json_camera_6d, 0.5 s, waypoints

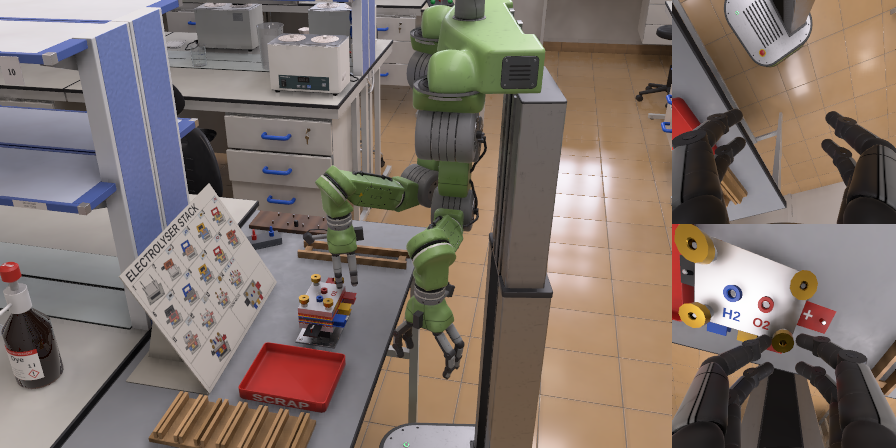R 24 131 1763, 10 87 48, -7 -48 88, 26, tips 18 -21 147, 18 21 147, -18 21 146, -18 -21 147. L 188 274 1469, 4 88 48, 79 27 -56, 93, tips 18 54 147, 18 -54 147, -18 -55 146, -18 55 147. Base. Camera 1076, -4 -88 -48
{"right": {"position": [0.024, 0.131, 1.763], "rotation": [-0.993, 0.121, -0.010, -0.067, -0.479, 0.875], "gripper": 0.026, "thumb": [0.018, -0.021, 0.147], "index": [0.018, 0.021, 0.147], "middle": [-0.018, 0.021, 0.146], "ring": [-0.018, -0.021, 0.147]}, "left": {"position": [0.188, 0.274, 1.469], "rotation": [0.618, -0.394, 0.680, 0.785, 0.270, -0.557], "gripper": 0.093, "thumb": [0.018, 0.054, 0.147], "index": [0.018, -0.054, 0.147], "middle": [-0.018, -0.055, 0.146], "ring": [-0.018, 0.055, 0.147]}, "base": [0.000, 0.000, 0.000]}

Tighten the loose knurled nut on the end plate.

{"right": {"position": [0.024, 0.133, 1.760], "rotation": [-0.994, 0.084, 0.073, 0.024, -0.472, 0.881], "gripper": 0.007, "thumb": [0.018, -0.019, 0.146], "index": [0.018, 0.019, 0.147], "middle": [-0.018, 0.014, 0.146], "ring": [-0.018, -0.014, 0.147]}, "left": {"position": [0.188, 0.274, 1.468], "rotation": [0.618, -0.394, 0.680, 0.785, 0.269, -0.558], "gripper": 0.093, "thumb": [0.018, 0.054, 0.147], "index": [0.018, -0.055, 0.147], "middle": [-0.018, -0.055, 0.146], "ring": [-0.018, 0.055, 0.146]}, "base": [0.000, 0.000, 0.000]}
